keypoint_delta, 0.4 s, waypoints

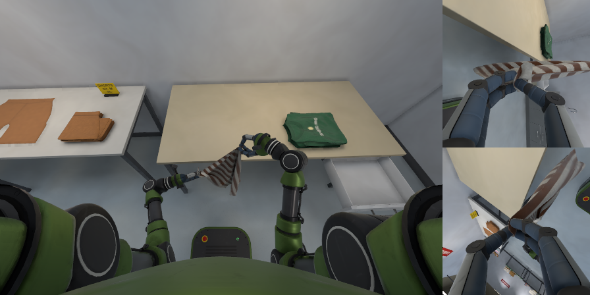R 95 584 374, -56 74 36, 32 60 -73, 0, tips 0 -9 144, 12 -1 144, -12 3 146. L -130 805 337, 75 47 46, 56 -82 -9, 0, tips 0 5 142, 12 -7 145, -12 -5 143. Base. Head 0 57. Camera 1714, 0 84 54, 100 0 0

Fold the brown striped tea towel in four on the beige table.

R501499500500500500500500500t500528483i500481488m500477487 L496505499500501500500501500t500479487i500517491m500516492 E499500
